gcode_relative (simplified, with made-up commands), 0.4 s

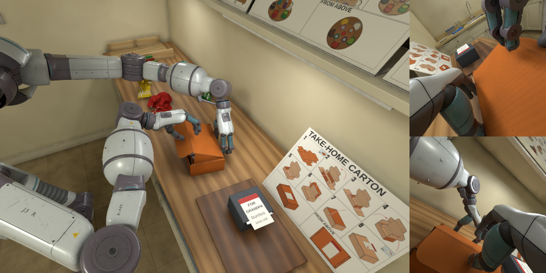R 692 -12 1022, 47 0 -88, 88 1 47, 46, tips 21 24 154, 30 90 155, 6 91 154. L 842 -1 912, -6 -1 -100, -11 99 0, 76, tips 21 -10 153, 30 -106 155, 6 -106 154. Base. Camera 594 -669 1659, 18 69 -70, 97 -23 2

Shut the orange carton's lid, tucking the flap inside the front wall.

T1 G91 G1 X6.8 Y-0.1 Z-5.4 A0.1 B-1.5 C0.1 S43.6
T1 M100 (thumb) 0.9 1.9 -1.0
